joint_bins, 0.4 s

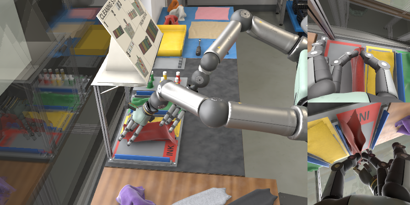R joints 115 10 -113 96 -44 -9 84, 638 109 133, 52 38 -76, -17 93 34, 0, tips 0 -3 143, 23 85 142, 0 14 147, -23 88 141. L joints 104 22 -114 71 -50 -16 -115, 816 153 100, 68 1 -73, 19 -97 16, 1, tips 0 11 144, 23 -86 141, 0 -7 145, -23 -87 141. Torso joints 605. Base. Camera 257 1256 1097, 29 -76 -58, -95 -31 -7

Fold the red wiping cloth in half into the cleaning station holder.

127 126 128 121 128 130 126 0 128 128 128 128 128 128 128 128 128 128 128 128 128 130 129 129 133 124 129 0 128 128 128 128 128 128 128 128 128 128 128 128 128 128 128 128
